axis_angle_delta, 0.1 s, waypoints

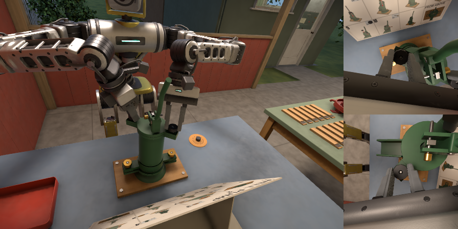R 419 -59 252, -10 36 -93, 96 27 0, 27. L 503 43 252, 33 -18 -93, -47 -88 0, 27. Base. Camera 846 -137 570, -73 36 -58, 37 92 11

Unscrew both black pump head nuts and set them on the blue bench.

right position: -0.1 0.0 0.0; rotation: 0.00 0.00 1.00 15.3; gripper: 0.0
left rotation: 0.01 -0.01 1.00 15.3; gripper: 0.0
base: 0.0 0.0 0.0
